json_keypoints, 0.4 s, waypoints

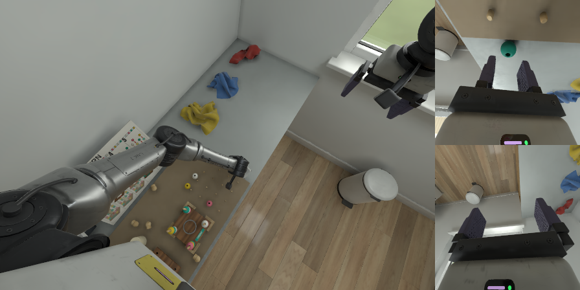R 611 -109 1448, 0 0 -100, 0 100 0, 94. L 480 70 876, 30 -5 -95, 17 98 0, 43. Base. Camera 207 32 1790, 31 21 -92, 56 -83 0
{"right": {"points": [611.2, -109.4, 1568.1, 611.3, -166.5, 1448.1, 611.3, -52.5, 1448.1]}, "left": {"points": [443.9, 75.5, 990.6, 485.9, 100.6, 876.5, 475.0, 38.6, 876.3]}, "base": [0.0, 0.0, 0.000]}

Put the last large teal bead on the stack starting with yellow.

{"left": {"points": [443.1, 74.6, 963.4, 485.2, 99.3, 849.4, 474.3, 37.3, 849.3]}, "base": [-0.2, 0.0, 0.000]}
